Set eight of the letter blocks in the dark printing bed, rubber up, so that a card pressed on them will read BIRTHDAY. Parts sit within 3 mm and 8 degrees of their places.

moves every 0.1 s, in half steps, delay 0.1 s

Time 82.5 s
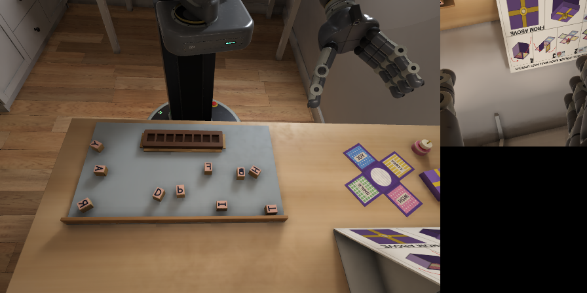C557 R579583344515540409597475505152t500408676i530590678m500590678r470590678e520487459

hold
Ri500503499r500503499
Ri500513494r500513494
Ri500520490r500520490
Ri500527483r500527483
Ri500521485r500521485
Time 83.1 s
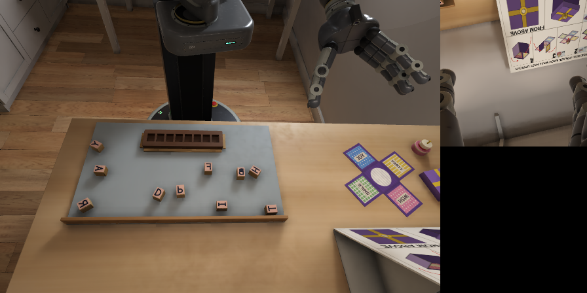C557 R579583344515540409597475505152t500408676i530606671m500590678r470606671e520487459

Ri500513490r500513490
Ri500507494r500507494
hold
Rt500501500i500501499m500499500r500501499
R494502499502502500500t500509500m500491500
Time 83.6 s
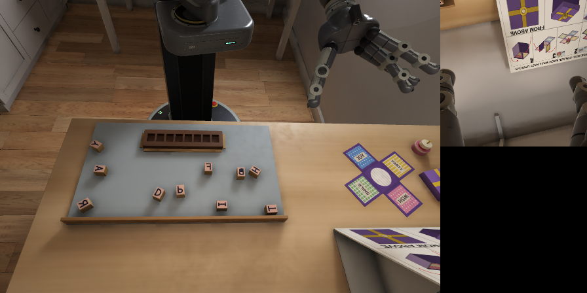C557 R579583344515540409597475505152t500407676i530624657m500590678r470624657e520487459

R486504497504504500500t500512500m500488500e484492483
R461508496510512501500t500511499m500489499e457482456
R429512491520520502500t500509499m500490499e431476432
R404516485526528501500t500507500m500489500e419478432
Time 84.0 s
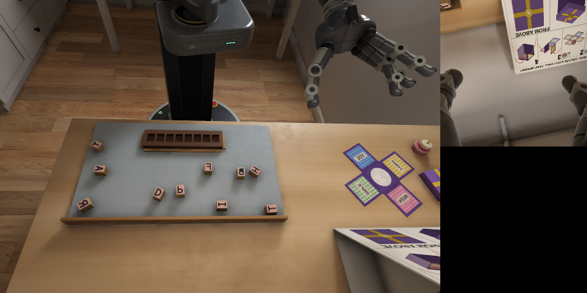C557 R573585344509545411597476497133t500420676i530625657m500576678r470625657e511484450

R392520485530532499500t500507500m500488500e419484438
R386524485532534497500t500507500m500488500e416490442
R384524483534534495500t500507500m500488500
R382524484533536493500t500508500m500488500
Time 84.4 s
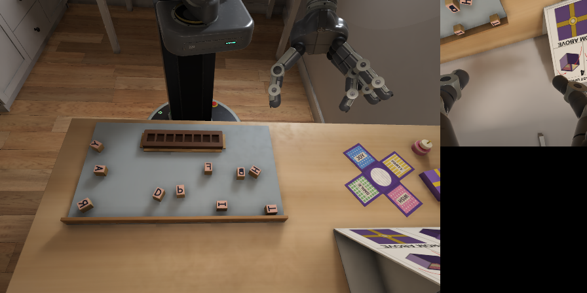C557 R552589341493561421594477474113t500427676i530625657m500563678r470625657e497481440

R382522484531536491500t500508499m500488500
R382522484529534489500t500509499m500488500e416512464
R380524482529536487500t500509500m500488500
R380524484529536485500t500510500m500488500
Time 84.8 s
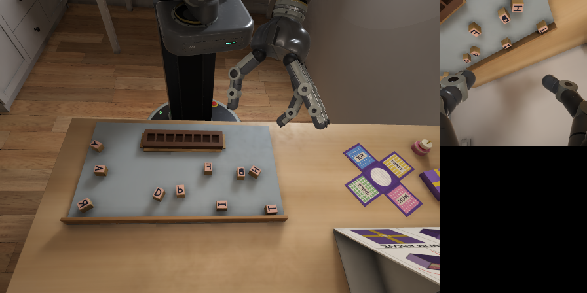C557 R526595338480579442582480446089t500436676i530625657m500549678r470625657e477483429

R382524484526534483500t500510500m500488500
R380524484524534480500t500510500m500488500
R380524484522534478500t500511500m500488500
R380524484522534478500t500512500m500495500
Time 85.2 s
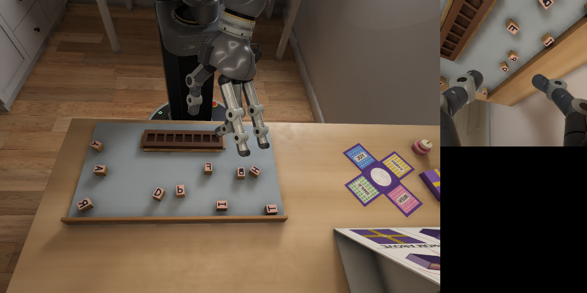C557 R499600335480592465562484423064t500447676i530625657m500534678r470625657e457489425

R380524484520534476500t500512500m500495500
R378526484518534474500t500512500e414548500
R378526486516534474500t500512500e414554504
R378526484511534473500t500512500e420558508
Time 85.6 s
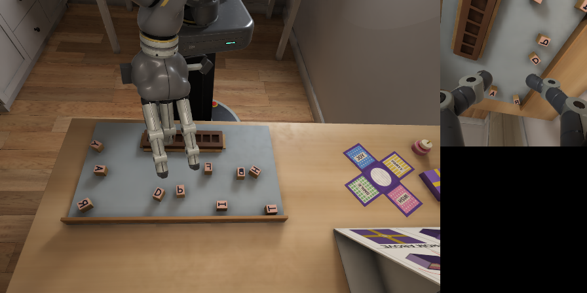C557 R469607332495599485534488407041t500462676i530625657m500526678r470625657e433501425

R378526486509534471500t500507498i500497502m500488496r500497502e425560511
R382526487507532473500t500503500i500500499m500499500r500500499e431560513
R393524490506528475500t500505499i500499501m500494499r500499501
R421518494504522481500t500502501i500502499m500506502r500502499
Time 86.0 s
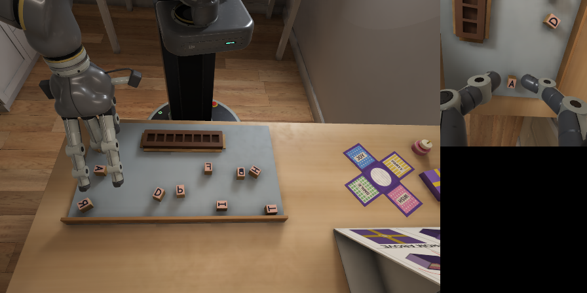C557 R446612329511599491510490401026t500471675i530623658m500520676r470623658e421512427

R453510497501514490500
R482504498500506496500
hold
R500500498
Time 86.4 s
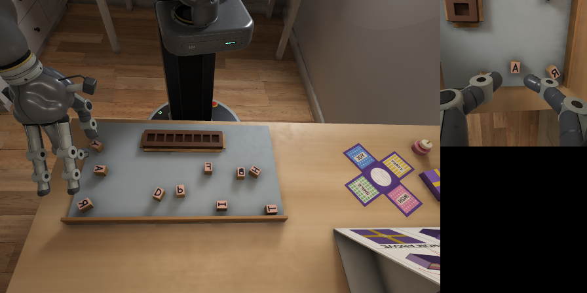C557 R434615328521597491497492400029t500472676i530625657m500525678r470625657e414518428

hold
hold
R500510498
R499528494
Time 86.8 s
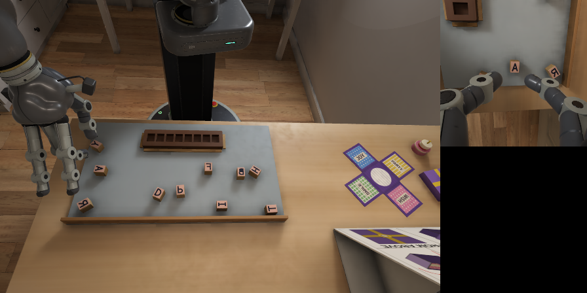C557 R434615328520597491497492400030t500472676i530625657m500525678r470625657e414518428

R501546488
R499556486e482532478
R499562488e480538478
R499566494e482534480
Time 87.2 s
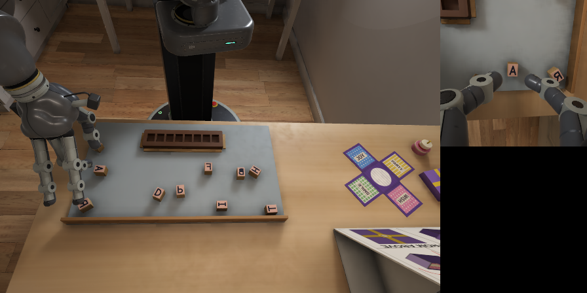C557 R434624326521597492497492400030t500472676i530625657m500525678r470625657e412523424

R502556496
R500540500t500501500m500499500
R500524502t500505500m500495500
R500514500t500505500
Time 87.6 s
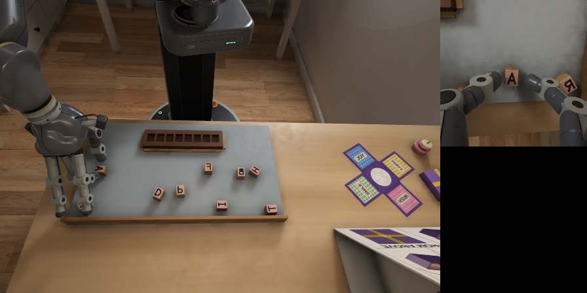C557 R434636325521597492497492400030t500473676i530625657m500525678r470625657e409529420

R500506500t500505500m500495500
R500502500t500505500m500495500
R500502500t500503500m500498500
Rt500503499i500499501m500495498r500499501
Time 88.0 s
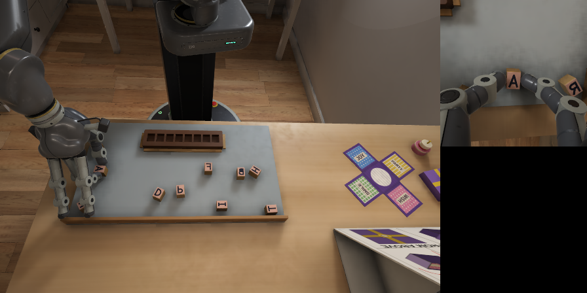C557 R434638325520597491497492400018t500478676i530625657m500520678r470625657e409530420

R500502500t500503498i500495504m500494497r500495504
Rt500505498i500493506m500493498r500493506
Ri500493506r500493506
Ri500492506r500492506
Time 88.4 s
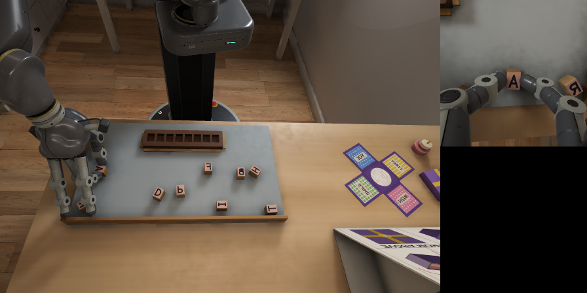C557 R434638325520598491497492400016t500479676i530618663m500518678r470618663e409530420

Ri500495504r500495504
R500492500
R500478500i500498501r500498501
R511462505500508500500t500504499i500499500r500499500
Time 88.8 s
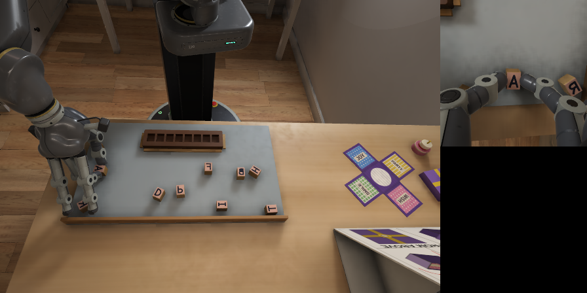C557 R434637325520597491497492400016t500479676i530614666m500519678r470614666e409529420

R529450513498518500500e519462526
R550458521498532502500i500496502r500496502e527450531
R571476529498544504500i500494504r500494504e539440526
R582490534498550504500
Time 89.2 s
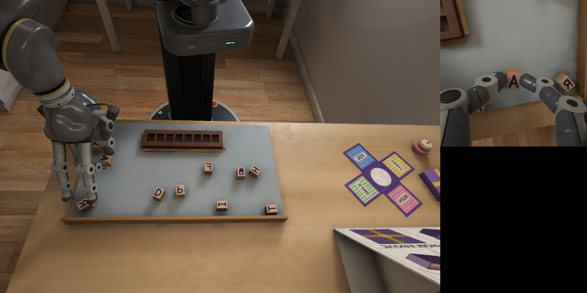C557 R442628328517598486479490403016t500479676i530610668m500519678r470610668e413521425

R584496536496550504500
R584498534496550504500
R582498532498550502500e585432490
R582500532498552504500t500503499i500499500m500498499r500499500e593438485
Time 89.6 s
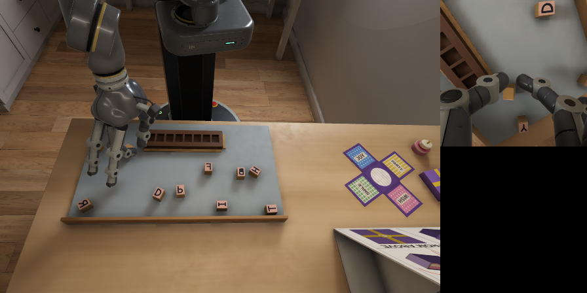C557 R460627335506598480444487418008t500482675i530606671m500513677r470606671e428505426

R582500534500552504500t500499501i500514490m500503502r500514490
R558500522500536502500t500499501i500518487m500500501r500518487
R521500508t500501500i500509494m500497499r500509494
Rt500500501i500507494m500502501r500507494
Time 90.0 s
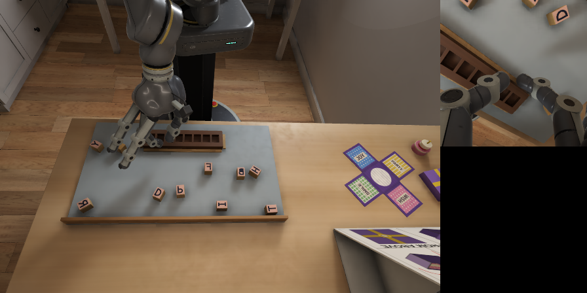C557 R475627341496598479422484439008t500482675i530620661m500513677r470620661e448493423

Rm500503501
hold
Rt500496500m500505500
R492500499504498504500t500490500m500511500
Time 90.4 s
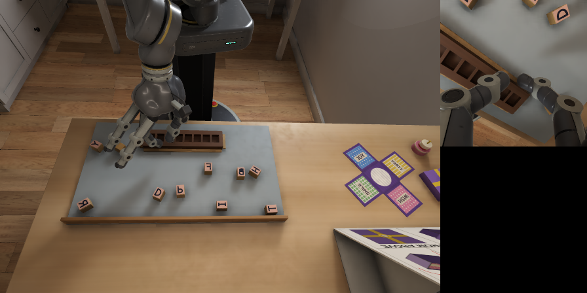C557 R474627341497598479422485439010t500482676i530624657m500515678r470624657e448493423

R482498498511494507500
R459498496526486516500
R437500494541478526500
R425502491548474535500
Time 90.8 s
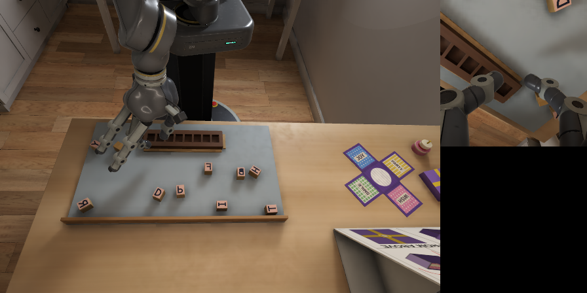C557 R467627341490599492429487431029t500473676i530624657m500525678r470624657e446495419

R423502494548472539500e513536406
R429500497542474540500e522534413
R437502496534476539500e529530425
R459502496523484528500
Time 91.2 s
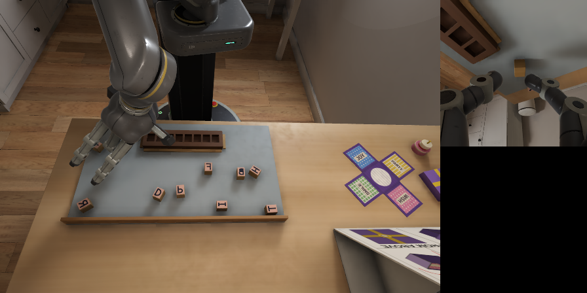C557 R449628340460589521448497415030t500473676i530624657m500526678r470624657e449504397

R482504498512492515500
R492506501503496508500
R498506502500498504500
R500504500
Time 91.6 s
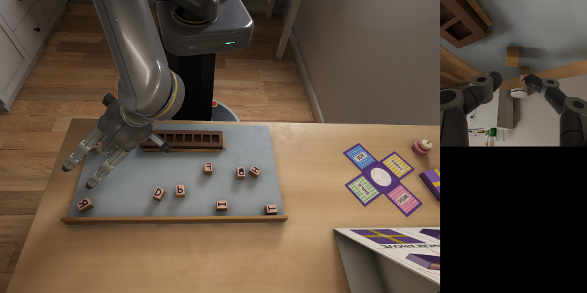C557 R446629340453585524452497413030t500473676i530624657m500526678r470624657e451506394

hold
R500500500
hold
hold
R498510502
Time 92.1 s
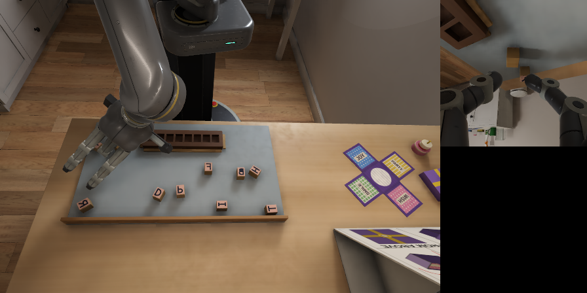C557 R446629340453585524452497412030t500473676i530624657m500526678r470624657e451506393

R498520502
R500524502
R500524500
R500528500
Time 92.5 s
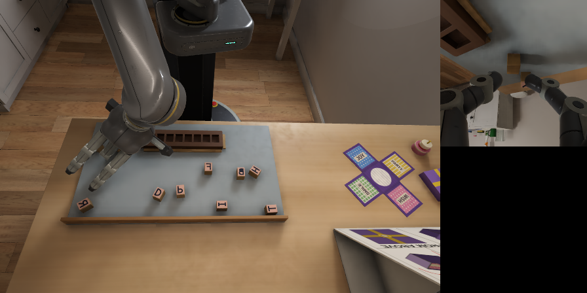C557 R446634341453585524452498412030t500473676i530624657m500526678r470624657e450508391

R500534500t500503500m500498500
R500526500t500506500m500490500
R500512500m500490500
R500504500t500506500m500495500
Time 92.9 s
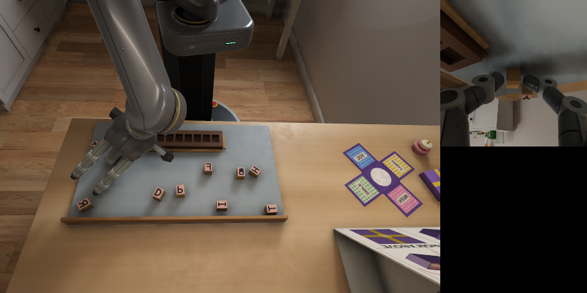C557 R446639341452585524452498413022t500476676i530624657m500521678r470624657e449511388

Rt500506500
Rt500503499i500498501m500495498r500498501
Ri500493506m500492497r500493506
Rt500503498i500492506m500490497r500492506
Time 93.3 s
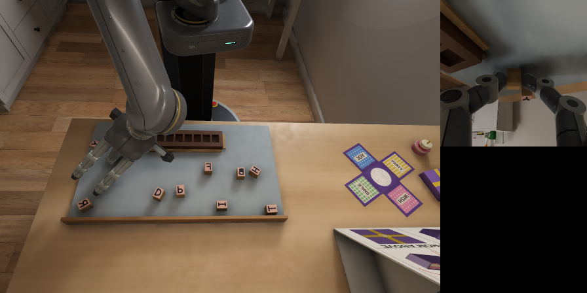C557 R446639341453585524452497412017t500479676i530623658m500519678r470623658e449511388

Ri500493506m500492498r500493506
Rt500505498i500492506r500492506
Ri500492505r500492505
Ri500492505r500492505
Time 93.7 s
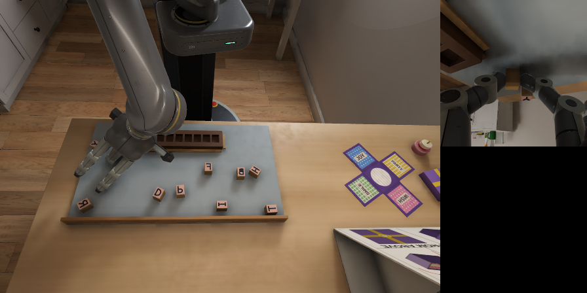C557 R446639341453585524452497412016t500478676i530612667m500517678r470612667e449511388

R500488500
R500474500i500497502r500497502e501488514
R500458500e504480524
R500450500e509472529
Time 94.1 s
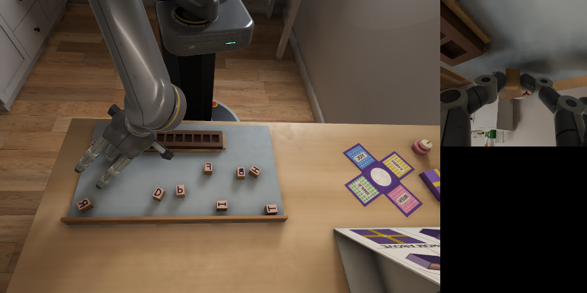C557 R446636341453585524452497412016t500479676i530607670m500517678r470607670e449510389

R498456502495500492500
R496472502490500483500
R491486507483500468500e483464576
R489496509473498454500e488454598
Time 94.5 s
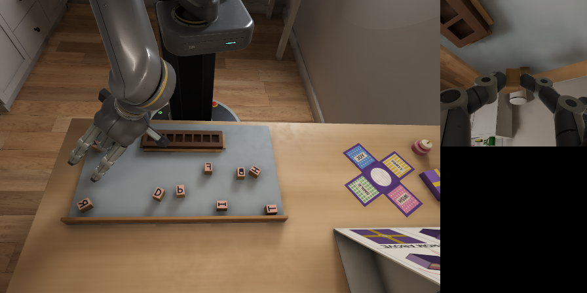C557 R446628341461590519452497412016t500479676i530606670m500517678r470606670e449504398

R489496509469498451500e490458599
R489498507467498449500e487470590
R486500505467498449500e474486583
R486500505467500451500e453504577
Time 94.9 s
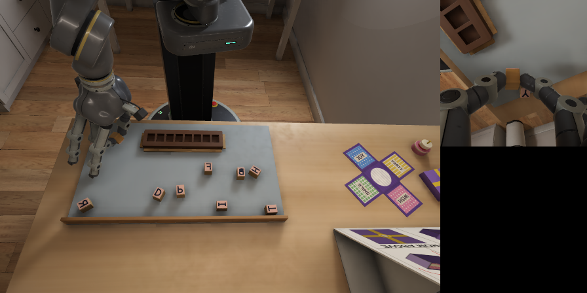C557 R444627342495600496452495412016t500479676i530606670m500517678r470606670e447495418

R487502507469500451500e431524575
R486504505469498449500e411544575
R486504505467498449500e401562578
R486504505467500451500e399576578
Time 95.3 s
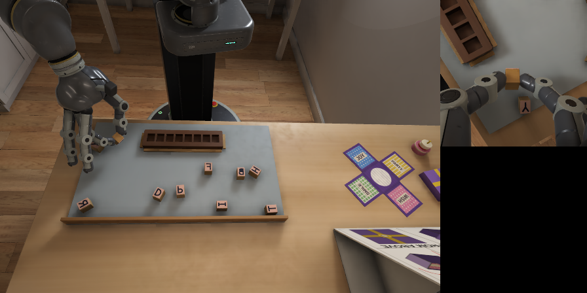C557 R442628343535589471451491413015t500479676i530606670m500517678r470606670e429503438

R489508507469500455500e412578561
R492518505476500464500e433568535
R496528502484500475500e453554513
R498534500491500487500e471534493
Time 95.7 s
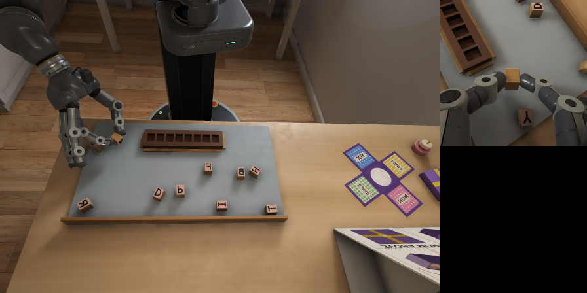C557 R441630344555572458449489415015t500479676i530606670m500517678r470606670e416514446

R500534500e486518479
R502530500e494508480
R500520500e498504484
R500512502e503498488
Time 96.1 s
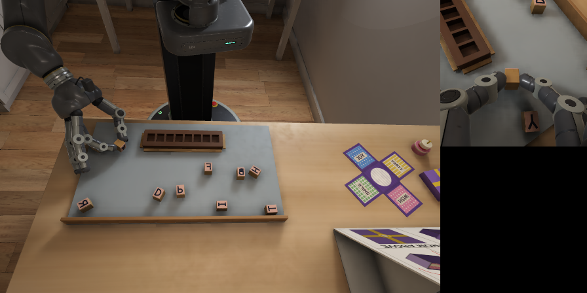C557 R441637344558569456449489415014t500479676i530606670m500516678r470606670e412519443

R500506500e503496490
R500502500e503498494
hold
hold
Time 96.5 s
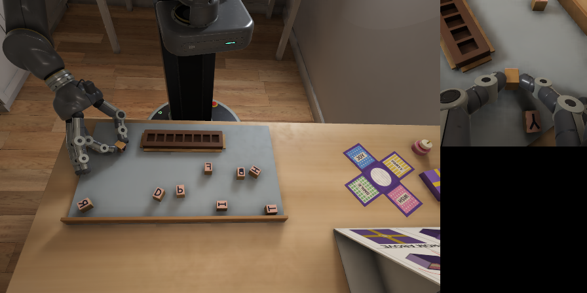C557 R441638344558569456449489415014t500479676i530606670m500516678r470606670e412519441

hold
Rt500503500m500496499
Rt500501500m500499500
Rt500499500m500501500
Rt500497500m500502500
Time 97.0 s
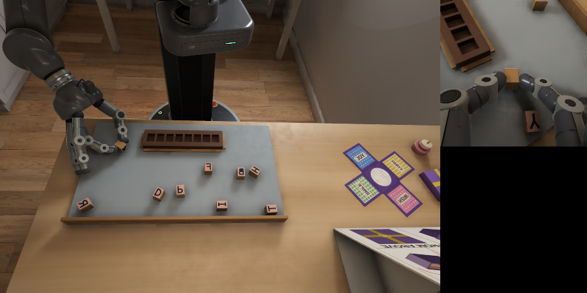C557 R441638344558569456449489415015t500479676i530606670m500517678r470606670e412519441

Rt500496500m500504500
Rt500494500i500502499m500507500r500502499
Rt500493500i500510493m500509500r500510493
Rt500495500i500513491r500513491
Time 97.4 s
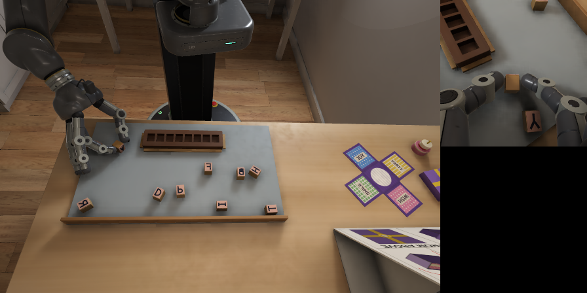C557 R441638344558569456449489415025t500474676i530607670m500522678r470607670e412519441

Ri500512491r500512491
Ri500509493r500509493
R500496500i500506495r500506495
R500482500e515480492
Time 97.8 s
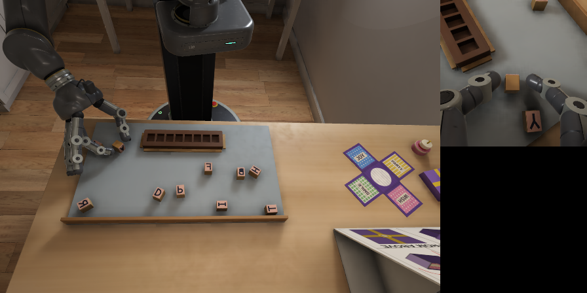C557 R441638344558569456449489415034t500470676i530622659m500527678r470622659e412519441

R502468500e531464487
R502458500i500501499r500501499e543454486
R502456500504500504500e556446478
R502468498514502515500e578434456
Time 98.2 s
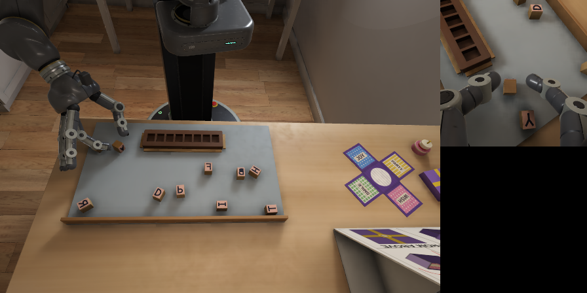C557 R440630344557570456448489415034t500470676i530624657m500527678r470624657e418512439

R506484495522502524500e593432443
R508492495531504531500e599440440
R506494495531504533500e591452449
R504496496523502528500
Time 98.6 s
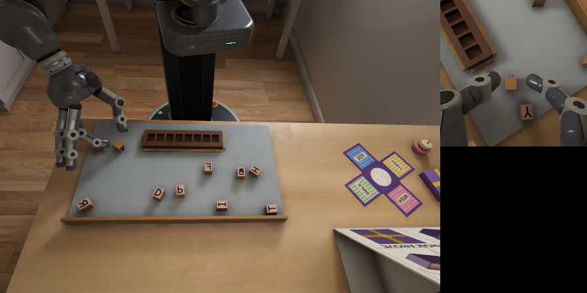C557 R441627343541586469448495415034t500470676i530624657m500528678r470624657e437498429

R500498498514502517500
hold
R500500500502500502500
R500500500
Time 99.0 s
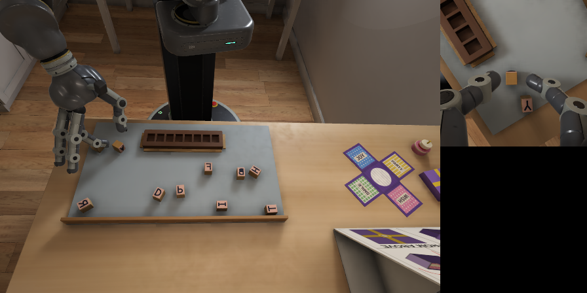C557 R441627343532592477447497415034t500470676i530624657m500528678r470624657e447493423

hold
R500500500500500502500t500501499m500498499
R502500500503500506500t500504499i500497503m500493498r500497503
R504500498507498511500t500501500i500501500m500499500r500501500e519494490
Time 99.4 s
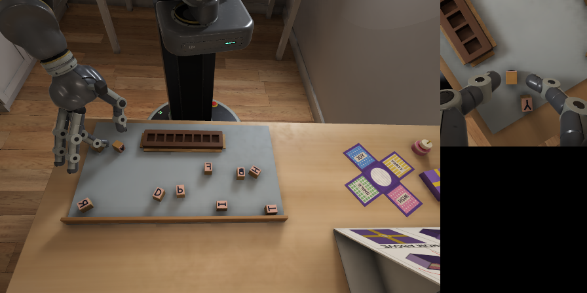C557 R441627343531592477447497415032t500471676i530624657m500526678r470624657e447493423

R508500497519498526500t500503499i500498502m500496499r500498502e538488480
R512498495526498540500t500500501i500501499m500502501r500501499e553486469
R513498493527496546500e555490462
R512498495527496548500e544498459
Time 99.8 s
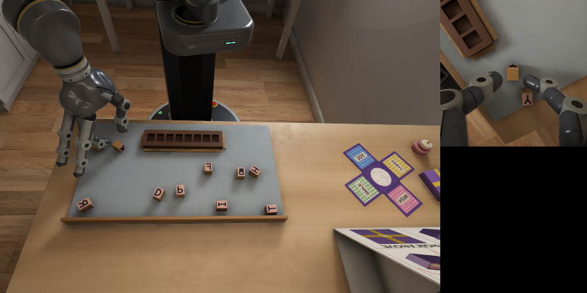C557 R443627343510599491449498414028t500473676i530624658m500524678r470623658e455491419

R512500495527496548500e532508453
R512502495527496550500e520518442
R511504493527496552500e515526430
R509504493525496548500e521530424
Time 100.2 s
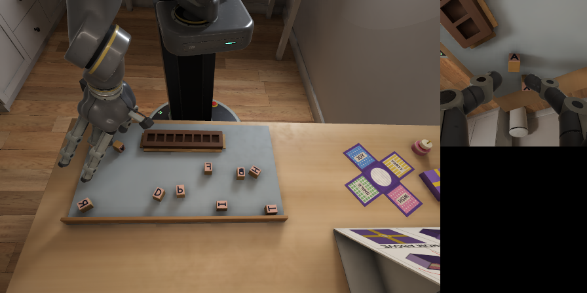C557 R444627342476596511452498412030t500472676i530624657m500525678r470624657e461493409

R510504495520498540500e527530429
R506502497513498527500
R504504500507498513500
R500504500
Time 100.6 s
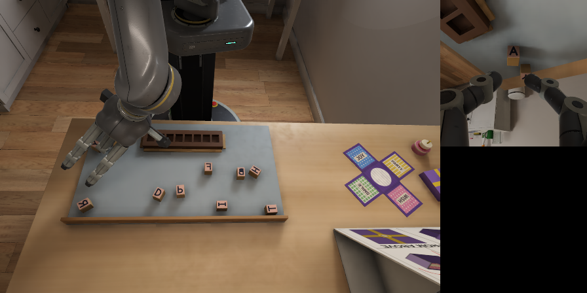C557 R445628341453585522454497411030t500472676i530624657m500525678r470624657e466499395

R500506500
hold
hold
R500502502
R500512500
